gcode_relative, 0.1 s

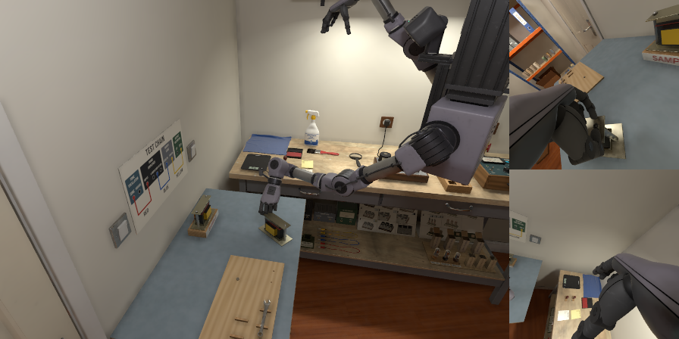R 555 -37 1727, 0 0 -100, 100 0 0, 96, tips 15 -12 123, 26 105 124, 5 106 125, -16 106 122, -40 102 103. L 580 384 992, 1 1 -100, 34 -94 0, 8, tips 16 -30 109, 22 -62 110, 5 -44 74, -11 -40 66, -27 -38 59. Base. Camera -133 1225 1857, 59 -63 -50, -74 -67 -2

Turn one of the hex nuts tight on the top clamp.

T2 G91 G1 X0.0 Y0.0 Z0.0 A0.0 B0.0 C0.0 S4.6
T2 M100 (thumb) 0.0 -2.5 0.0
T2 M100 (index) 0.0 2.5 0.0
